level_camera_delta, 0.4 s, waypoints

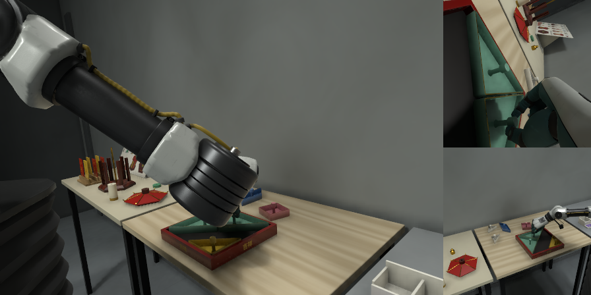R 4 350 847, 25 88 40, -66 -15 74, 5, tips 15 33 124, 16 60 125, 7 45 62, -10 43 56, -22 42 51. Base. Camera 408, -2 17 99, 100 9 0

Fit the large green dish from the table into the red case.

R500487501500500500517t500489500i500513500m500497504r500497503l501498505 B500500500
